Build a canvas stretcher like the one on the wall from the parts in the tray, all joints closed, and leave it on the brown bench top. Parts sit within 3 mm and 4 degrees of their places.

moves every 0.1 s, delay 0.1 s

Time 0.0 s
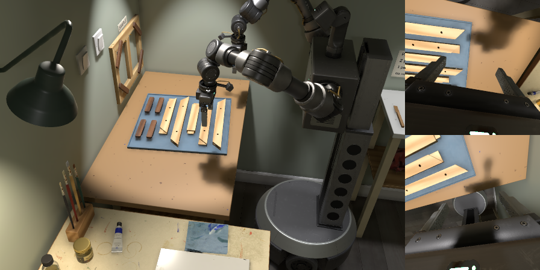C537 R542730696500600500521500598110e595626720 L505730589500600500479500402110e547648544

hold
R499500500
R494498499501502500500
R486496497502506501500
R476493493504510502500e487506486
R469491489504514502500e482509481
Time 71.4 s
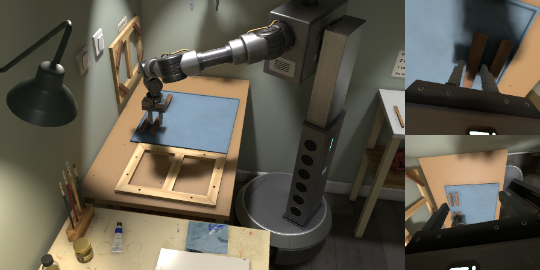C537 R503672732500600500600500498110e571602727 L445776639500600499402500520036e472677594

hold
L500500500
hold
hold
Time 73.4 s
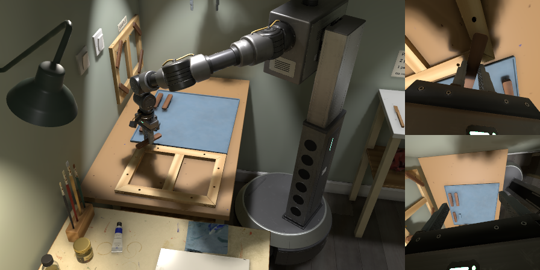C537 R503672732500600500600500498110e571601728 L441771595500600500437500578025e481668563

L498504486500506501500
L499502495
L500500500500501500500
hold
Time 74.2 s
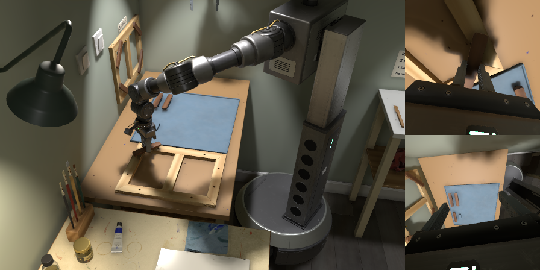C537 R503672732500600500600500498110e571601728 L440773589500600500444500583025e482668562

hold
L500502501
L500505501
L500507501
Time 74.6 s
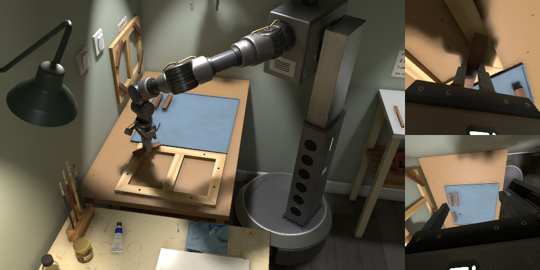C537 R503672732500600500600500498110e571601728 L440774590500600500444500583025e481668562

L500508500
L501508500
L501505500
L500502500
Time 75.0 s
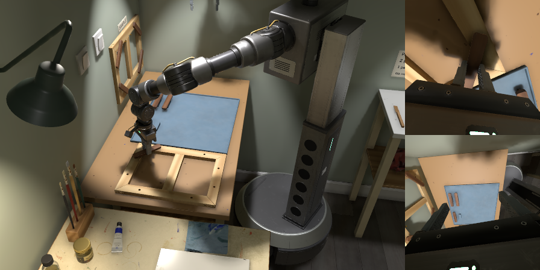C537 R503672732500600500600500498110e571601728 L440777590500600500444500583025e481670564

hold
hold
hold
L500501500500500500511
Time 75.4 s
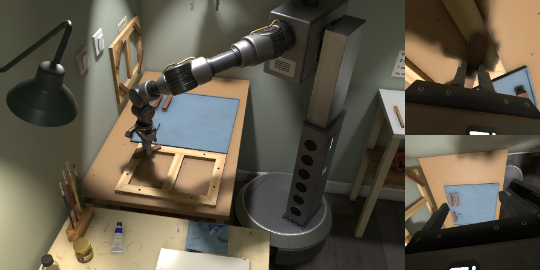C537 R503672732500600500600500498110e571601728 L440777590500600500444500583025e481670564

hold
hold
hold
L501497500
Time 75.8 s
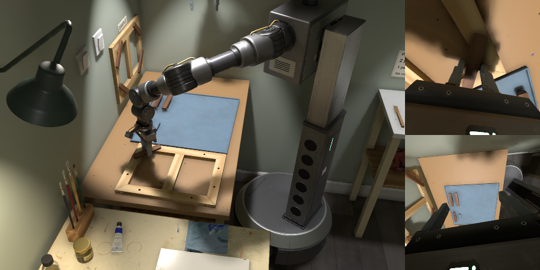C537 R503672732500600500600500498110e571601728 L440778590500600500444500583036e481670564

L501494500
L500487503500499500500
L499478508500497500500
L497473520500491500500
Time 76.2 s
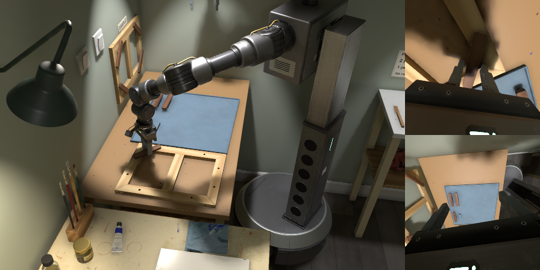C537 R503672732500600500600500498110e571601728 L440774590500600500443500582036e481668562

L495476536500485500500
L494484550500479500500
L492494559500475499500
L492503562500474499500
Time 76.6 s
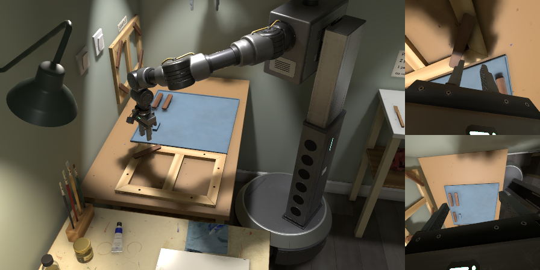C537 R503672732500600500600500498110e571601728 L438765607499600500424499565036e476668574

L492507563500473500500e483509555
L493507558500475500500
L493505551500478500500
L496505537500484500500
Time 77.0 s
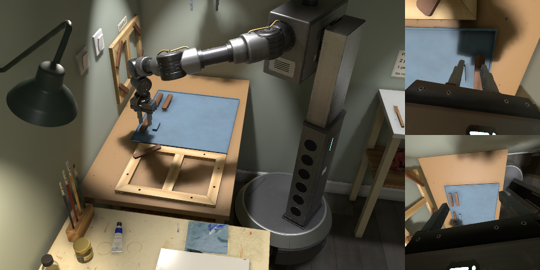C537 R503672732500600500600500498110e571602727 L434768633501600500405501532036e470672596

L498503522500491501500
L499502509500496501500
hold
hold
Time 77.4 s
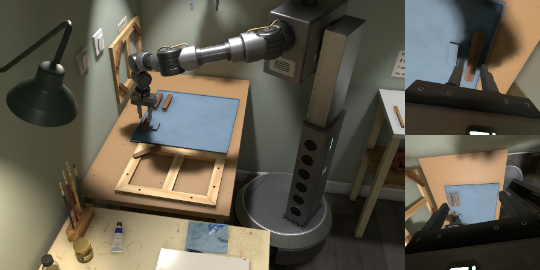C537 R503672732500600500600500498110e571602727 L433769641500600500402500520036e470673602

L500500500500500500500
hold
hold
L500501500
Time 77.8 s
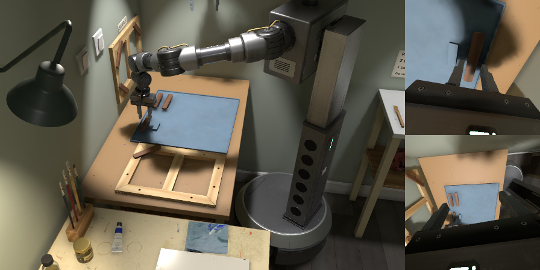C537 R503672732500600500600500498110e571602727 L433769641500600500402500520036e470674602

L500503500
L500508501
L500513501
L500515501
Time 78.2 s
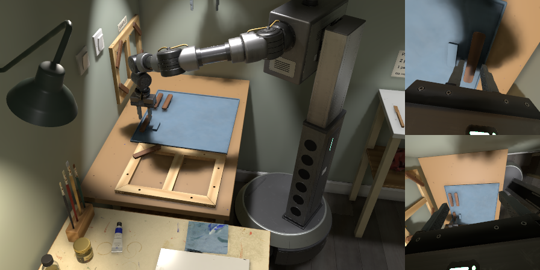C537 R503672732500600500600500498110e571602727 L433772642500600500402500520036e470676603

L500514500
L500510500
L501504500501501500464
L501501500
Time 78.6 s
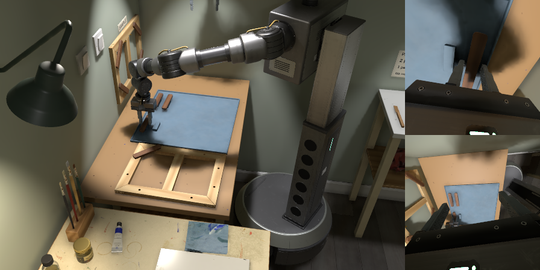C537 R503672732500600500600500498110e571602727 L432777642500600500402500520036e471678605

L500500500500500500500
hold
hold
L500497500
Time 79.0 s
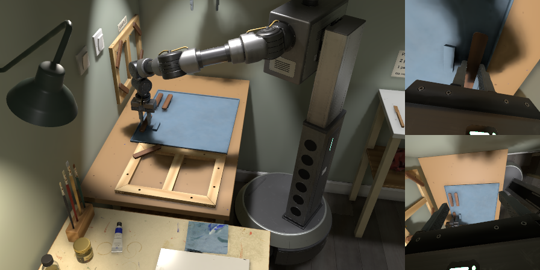C537 R503672732500600500600500498110e571602727 L433777642500600500402500521025e471678605

L500493500
L500485499
L501478496500499500500
L500477487500497500500
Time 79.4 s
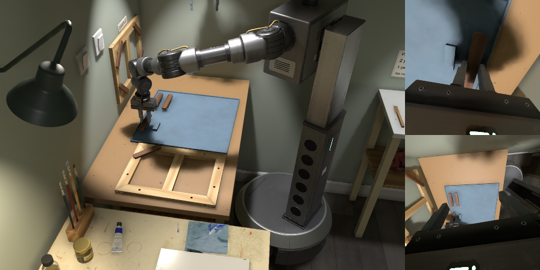C537 R503672732500600500600500498110e571602727 L432772642500600500402500520025e470675602

L500481475500494500500
L499489460500490500500
L499496447500488499500
L499500440500486499500
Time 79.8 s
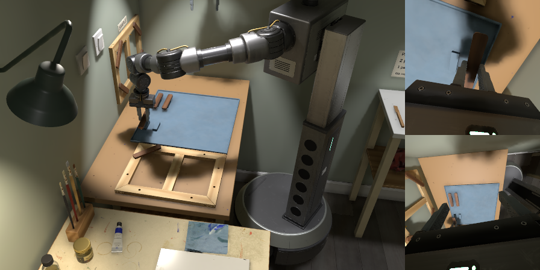C537 R503672733500600500600500498110e571602727 L432766628500600500400500509025e472672587

L499500438500485500500
L499500436500485500500
L499500437500485500500
L498500436499485500500e515493468
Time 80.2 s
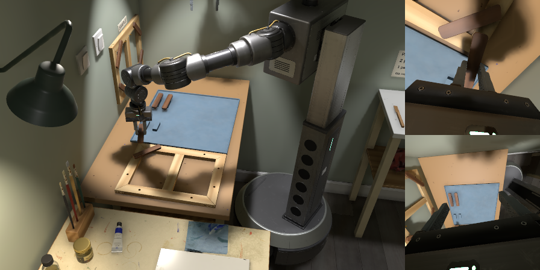C537 R503672732500600500600500498110e571602727 L432766601500600500401501487025e478670569

L499502437499485500500e515492472
L499504438500485500500
L499507438500485500500
L498510438500485501500
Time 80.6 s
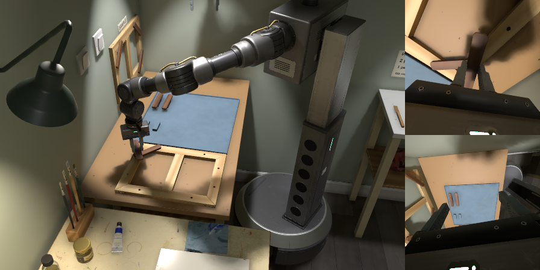C537 R503672732500600500600500498110e571602728 L432767573501600500406501465025e483669559

L499511440499486501500
L499510447499488500500
L499508459500491500500
L499505475500494500500
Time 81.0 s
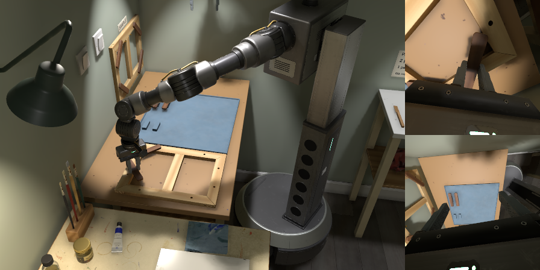C537 R503672732500600500600500498110e571602728 L431772549500600500415500447025e485673558

L500502489499497500500
L501500497
hold
L500499500
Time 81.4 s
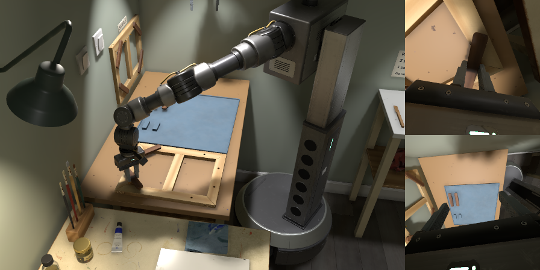C537 R503672732500600500600500498110e571602727 L431773544500600500417500444025e485674559

hold
hold
hold
L500500501
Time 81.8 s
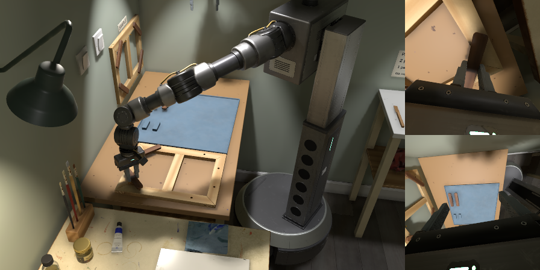C537 R503672732500600500600500498110e571602727 L431773544500600500417500444025e484674559

hold
L500501500
L500504500
L500507500
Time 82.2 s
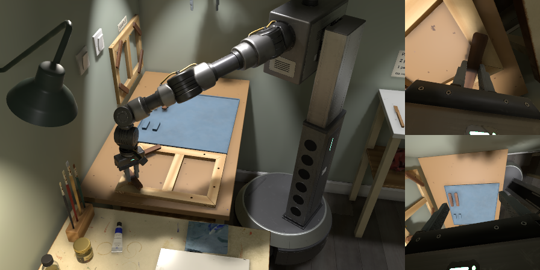C537 R503672732500600500600500498110e571602727 L431773544500600500417500444025e484675560

L500508500
L501508500
L501506501
hold
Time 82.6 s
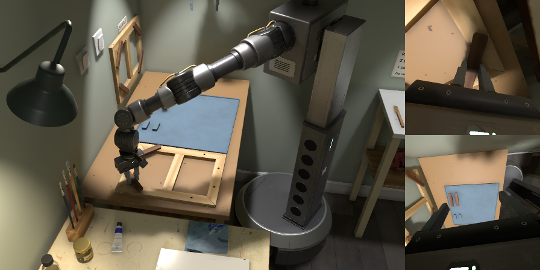C537 R503672732500600500600500498110e571602727 L431777544500600500417500444025e484677561

L500501500500499500500
hold
hold
L500501500500500500511
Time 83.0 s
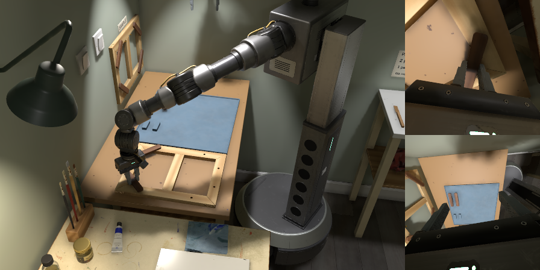C537 R503672732500600500600500498110e571602727 L431777544500600500418500443025e484678561

hold
hold
hold
hold
